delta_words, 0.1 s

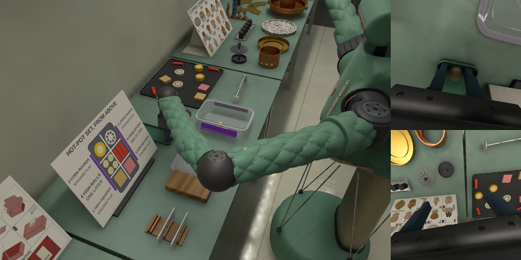R 212 705 1742, 0 100 0, -26 0 -97, 110. L -116 1019 1100, 0 100 0, -39 0 -92, 36. Base. Camera 1863, 0 67 74, 100 0 0

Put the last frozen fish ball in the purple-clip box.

R right 0 tipaway 0 L right 0 close 9 B500500500
